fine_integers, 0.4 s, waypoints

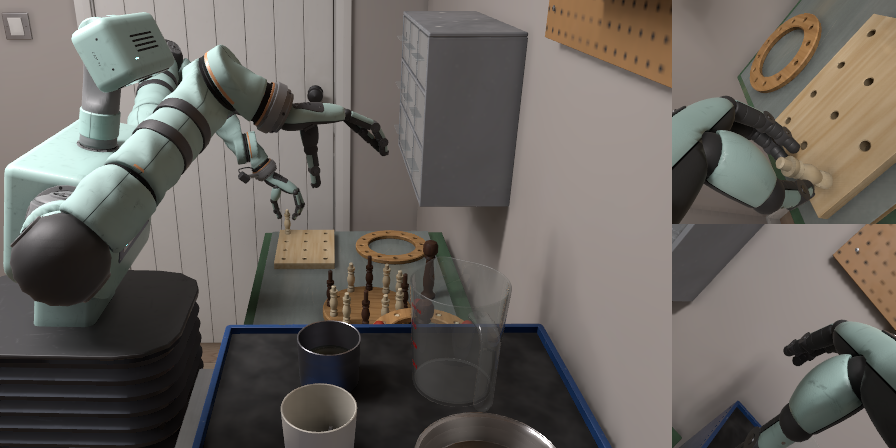R 495 -235 444, 43 8 -90, 88 17 43, 81, tips 13 -10 103, 18 89 104, 3 90 105. L 348 474 81, 0 0 -100, -100 -1 0, 25, tips 13 -21 104, 20 -58 105, 6 -58 105. Base. Camera 484 -1071 710, -1 92 -39, 100 1 0
49544,-23491,44422,17907,21720,4954,8060,1264,-1038,10329,1783,8903,10426,340,8966,10527,34845,47364,8103,-22287,22111,18,2461,1266,-2079,10432,2034,-5790,10533,573,-5810,10523,0,0,0

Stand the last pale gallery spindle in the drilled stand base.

49563,-23481,44413,17915,21724,4957,8060,1258,-1031,10331,1785,8896,10429,337,8961,10529,34908,47274,8062,-22288,22113,30,2180,1266,-2379,10432,2034,-5490,10533,573,-5510,10523,-9,-2,0
